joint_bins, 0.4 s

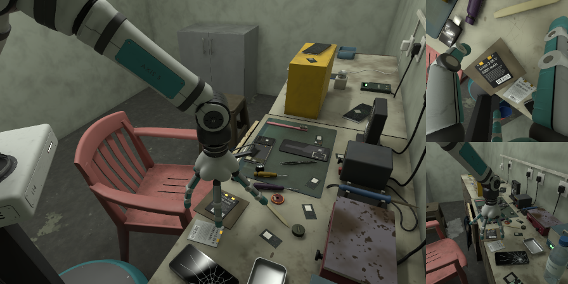R joints 14 34 100 0 45 131, 593 -132 55, 1 0 -100, -82 -57 -1, 153, tips 0 -82 147, 112 -36 130, 50 70 147, -50 69 147, -110 -36 132. Torso joints 669. Camera 467 -590 560, 21 79 -57, 95 -30 -6

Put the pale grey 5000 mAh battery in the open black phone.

133 114 147 128 106 54 202 128 134 128 128 128 128 121 119 128 135 119 128 128 128 128 128
